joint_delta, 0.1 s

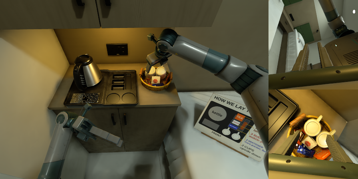R joints 73 31 -70 98 -127 88 32, 743 -146 999, 47 3 -88, 44 -88 21, 83. L joints 2 15 -6 118 118 -98 19, 310 52 997, -44 -89 11, -9 17 98, 28. Torso joints 743. Base. Head -2 47. Camera 135 -3 1467, 68 -2 -73, -4 -100 0

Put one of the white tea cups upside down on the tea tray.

R513507487487525459364500 B500500500
